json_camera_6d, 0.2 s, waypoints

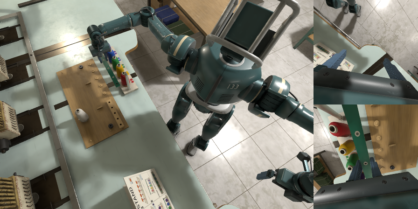R -334 -280 1106, -4 46 89, -87 42 -25, 26. L 428 294 630, -3 46 89, 85 49 -22, 110. Base. Camera 1068, 3 -46 -89
{"right": {"position": [-0.334, -0.280, 1.106], "rotation": [0.490, 0.784, -0.381, -0.871, 0.422, -0.252], "gripper": 0.026}, "left": {"position": [0.428, 0.294, 0.630], "rotation": [0.534, -0.746, 0.398, 0.845, 0.486, -0.222], "gripper": 0.110}, "base": [0.000, 0.000, 0.000]}

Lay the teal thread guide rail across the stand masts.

{"right": {"position": [-0.311, -0.327, 1.094], "rotation": [0.487, 0.784, -0.386, -0.873, 0.421, -0.246], "gripper": 0.022}, "left": {"position": [0.428, 0.294, 0.630], "rotation": [0.534, -0.746, 0.398, 0.845, 0.487, -0.222], "gripper": 0.110}, "base": [0.000, 0.000, 0.000]}
